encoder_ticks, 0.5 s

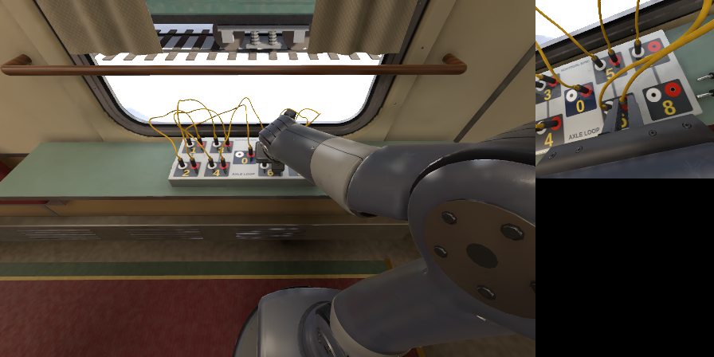R joints -24 7 107 -24 36 41, 472 127 72, 57 0 -82, -1 -100 -1, 13. Torso joints 299. Base. Head 0 50. Camera 17 153 521, 65 0 -76, 0 -100 0
1775,2133,3262,1779,2454,2509,13,299,0,0,2048,2048,2612

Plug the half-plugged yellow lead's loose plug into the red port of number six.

1775,2166,3290,1740,2403,2560,0,299,0,0,2048,2048,2612
